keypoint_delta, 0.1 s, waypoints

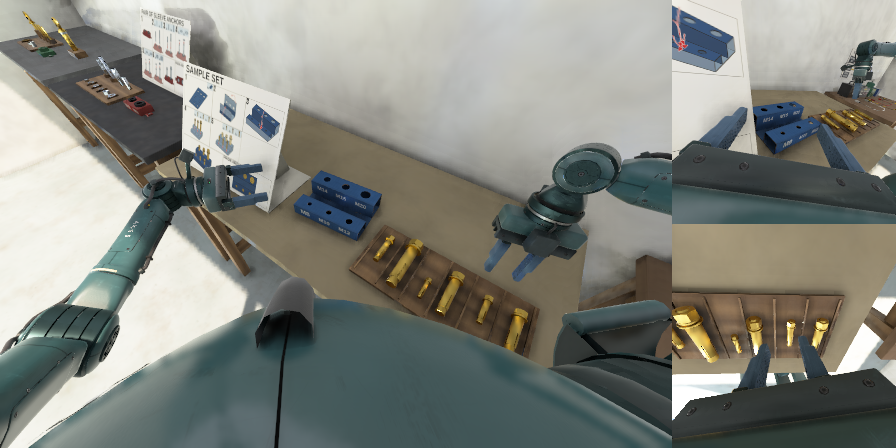R 321 416 221, -12 97 -23, 92 2 -39, 40. L -185 396 445, 95 6 30, 30 0 -96, 98. Base. Head -9 52. Camera 526, 0 78 62, 100 0 0

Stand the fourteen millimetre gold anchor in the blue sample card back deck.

R563520446492498509477495484 L501500498500499505496500503 B500500500 E501500
